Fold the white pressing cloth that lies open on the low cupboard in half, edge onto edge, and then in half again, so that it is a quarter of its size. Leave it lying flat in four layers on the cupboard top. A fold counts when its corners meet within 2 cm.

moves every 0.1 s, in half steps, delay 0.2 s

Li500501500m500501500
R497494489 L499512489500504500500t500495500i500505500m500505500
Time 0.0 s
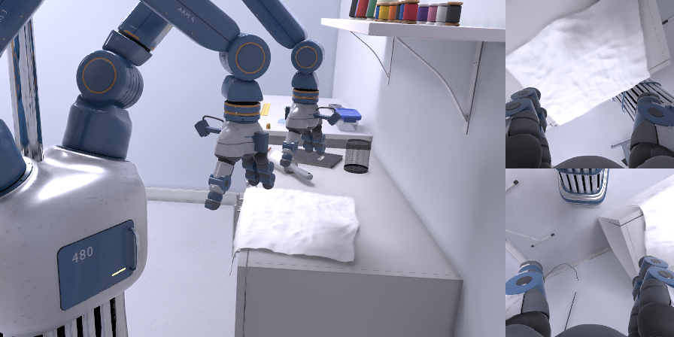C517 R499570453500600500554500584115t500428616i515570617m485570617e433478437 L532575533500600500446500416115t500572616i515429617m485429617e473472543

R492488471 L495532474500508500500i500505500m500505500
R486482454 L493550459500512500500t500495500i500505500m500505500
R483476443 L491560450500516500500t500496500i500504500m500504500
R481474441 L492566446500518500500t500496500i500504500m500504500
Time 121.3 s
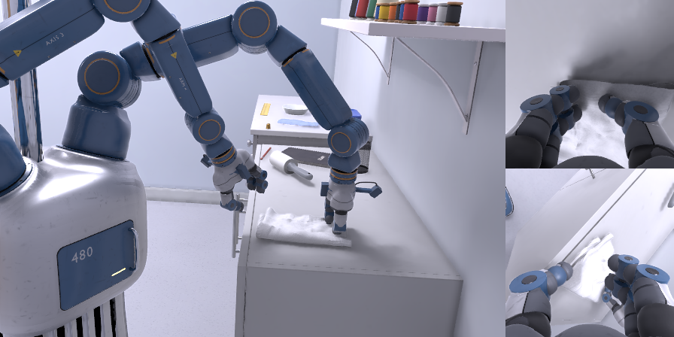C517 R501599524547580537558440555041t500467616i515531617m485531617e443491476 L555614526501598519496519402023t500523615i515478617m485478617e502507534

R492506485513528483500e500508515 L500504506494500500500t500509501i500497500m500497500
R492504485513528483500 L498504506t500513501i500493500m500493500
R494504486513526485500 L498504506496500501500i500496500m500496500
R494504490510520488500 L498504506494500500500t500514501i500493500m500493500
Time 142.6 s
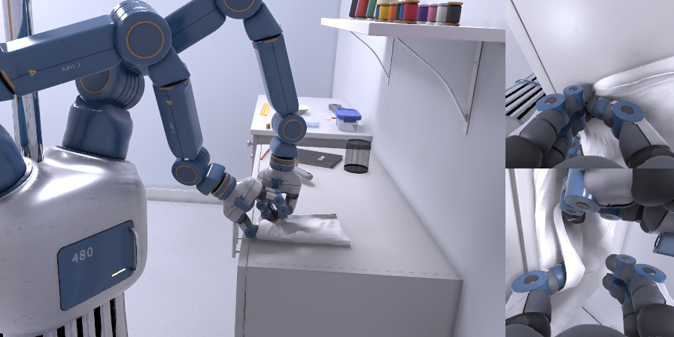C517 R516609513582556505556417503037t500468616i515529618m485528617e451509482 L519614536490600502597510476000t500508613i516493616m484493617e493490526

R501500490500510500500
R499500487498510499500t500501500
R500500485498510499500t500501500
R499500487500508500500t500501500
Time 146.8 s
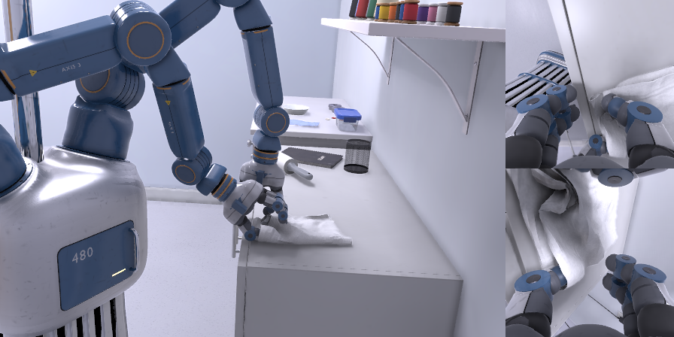C517 R516610509582557496557418496036t500470616i515529618m485528617e451510483 L508610537491600501598510483028t500526616i516475617m485475617e487482528

L496478499501500498500e482482497
L500490500m499500500
hold
hold
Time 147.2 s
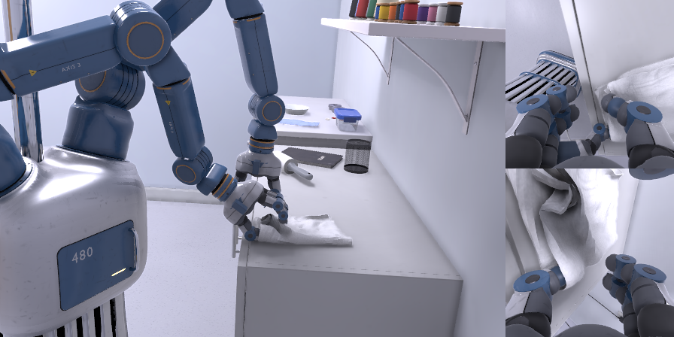C517 R516610509582557495557418496036t500470616i515529618m485528617e451510483 L507604537493600501598507482028t500526616i516475617m485475617e483478527

L520498495501502498500
R500500500 L541498489501504498500
Rt500499500 L556500485499506498500
L566502481499508498500
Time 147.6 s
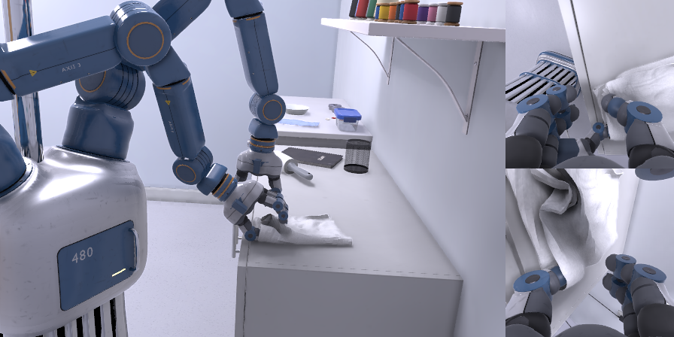C517 R517610509582557494557418495036t500470616i515529618m485528617e451510483 L509604537493600501598507481029t500526616i516475617m486474618e484479526

L565502483501508496500
L563502484501508496500
R500500500 L556504486499508498500
L547510488499506498500
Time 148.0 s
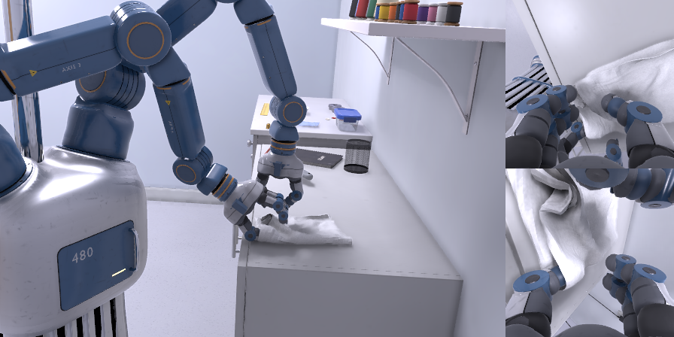C517 R516610509582558495557418496036t500470616i515529618m485528617e451510483 L523604533496600501597505475028t500526616i516475617m485475617e488484522

L531518492501504498500
L516526496
L506530500
L502532501
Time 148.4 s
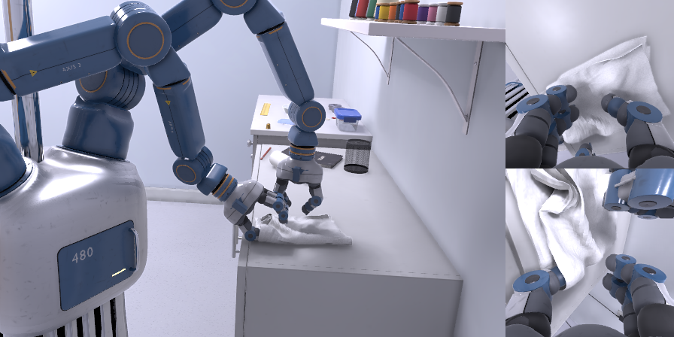C517 R516610509582557494557418496036t500470616i515529618m485528617e451510483 L532608531496600501596504471028t500526616i516475617m485475617e492490520

R498498501 L500526500
R495496503 L500518500
R491494504 L500508500
R484494504 L498502501
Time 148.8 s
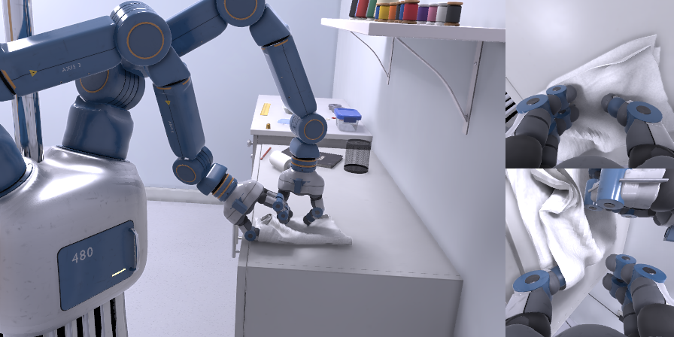C517 R516610509582557494557418496036t500470616i515529618m485528617e450510484 L533614531497600501596504471028t500526616i516475617m485475617e495494520

R481496503
R481498503t500501500
R479498502 Lt500501501
R477498502
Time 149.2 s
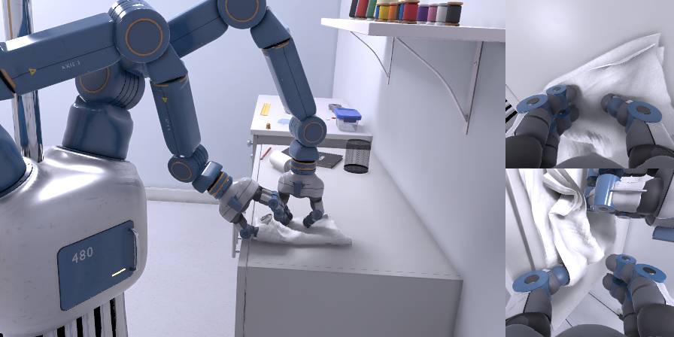C517 R513609510582557494557418496036t500469616i515529618m485528617e449508484 L533614531497600501596503471028t500526615i516475617m485475617e495494520

R473496501
R468496502500498500500
R464494502499494502500 L500498500
R462490502499492502500 L500494500
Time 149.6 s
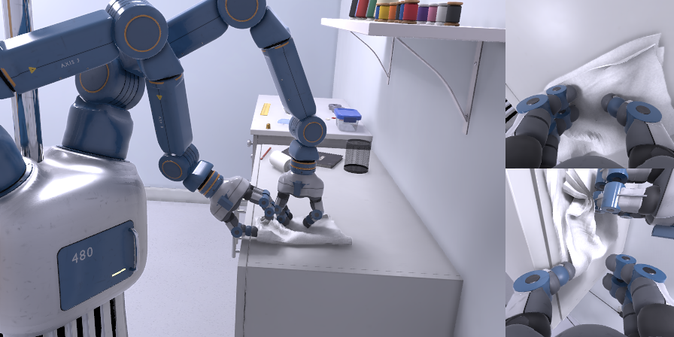C517 R507608510582557495557418496036t500470616i515529618m485528617e448506485 L533614531497600501596503471028t500526616i516475617m485475617e495494520

R467482499499488504500 L500482500
R472478496498486506500 L500470500
R474474495500484508500 L500462500
R476476495500482508500 L500460500
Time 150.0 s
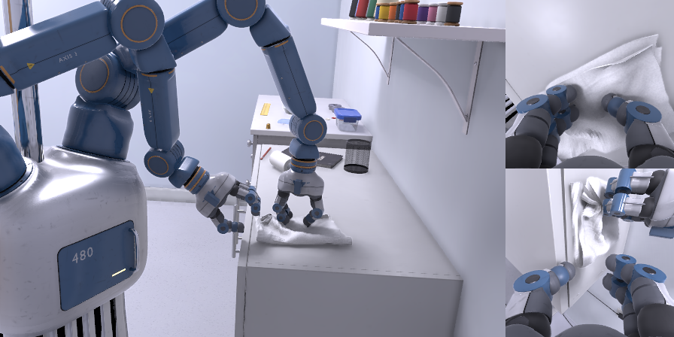C517 R500605510581559501559419501035t500470616i515529618m485528617e446500483 L533612531497600501596503471029t500526616i516475617m485475617e494491520

R483480495500486506500 L498466499e483476510
R489484495500490506500 L498478501e489484511
R494492498 L499488502e495492503
Le498498499
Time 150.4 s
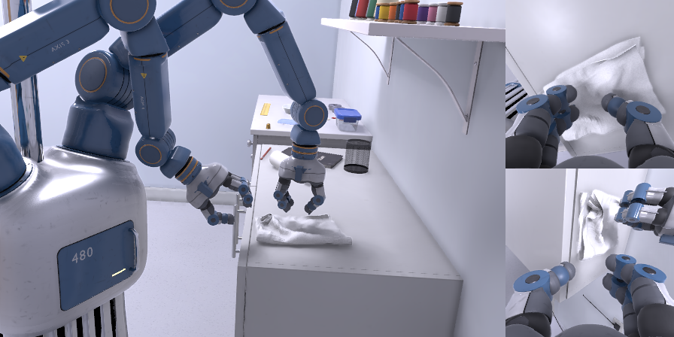C517 R495601509577564510563423508035t500470616i515529618m485528617e444493477 L533604531497600501596503471029t500526616i516475617m485475617e490486522

R500500500
hold
hold
hold
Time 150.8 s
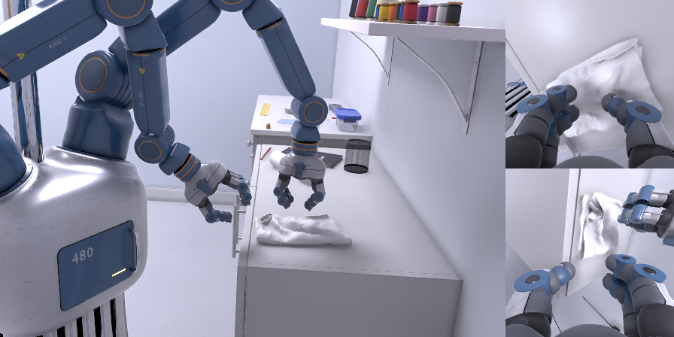C517 R495600509576564510564424509035t500470616i515529618m485528617e444493476 L533603531497600501596503471029t500526616i516475617m485475617e490486521

R495498505500492500500 L490502499500496500500t500494499i500505500m500505500
R490498507500482500500 L481504501499494502500
R487496509500476500500 L475504501499492502500t500494500m500505500
R485496510500474500500 L472506503499488502500t500495500i500505500m500506500
R487496511500476500500 L470506502501488502500t500495500i500505500m500506500
